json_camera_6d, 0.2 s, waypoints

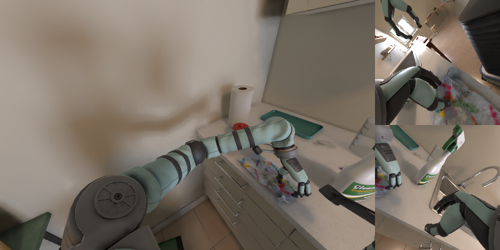R 342 218 221, 11 83 55, 96 -23 15, 37, tips 13 14 104, 18 64 105, 4 64 105. L 340 211 424, 10 83 55, -41 -47 78, 36, tips 13 -15 105, 18 -64 105, 4 -63 105. Base. Head 48 28. Camera 1372, -11 -83 -55
{"right": {"position": [0.342, 0.218, 0.221], "rotation": [-0.253, -0.513, 0.821, 0.961, -0.231, 0.152], "gripper": 0.037, "thumb": [0.013, 0.014, 0.104], "index": [0.018, 0.064, 0.105], "middle": [0.004, 0.064, 0.105]}, "left": {"position": [0.340, 0.211, 0.424], "rotation": [-0.905, 0.308, -0.293, -0.412, -0.467, 0.783], "gripper": 0.036, "thumb": [0.013, -0.015, 0.105], "index": [0.018, -0.064, 0.105], "middle": [0.004, -0.063, 0.105]}, "base": [0.000, 0.000, 0.000], "head": [0.841, 0.490]}

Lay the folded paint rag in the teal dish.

{"right": {"position": [0.341, 0.218, 0.221], "rotation": [-0.253, -0.513, 0.820, 0.961, -0.231, 0.152], "gripper": 0.037, "thumb": [0.013, 0.014, 0.104], "index": [0.018, 0.064, 0.105], "middle": [0.004, 0.064, 0.106]}, "left": {"position": [0.340, 0.216, 0.428], "rotation": [-0.905, 0.309, -0.292, -0.412, -0.468, 0.782], "gripper": 0.037, "thumb": [0.013, -0.014, 0.104], "index": [0.018, -0.064, 0.105], "middle": [0.004, -0.063, 0.105]}, "base": [0.000, 0.000, 0.000], "head": [0.840, 0.489]}
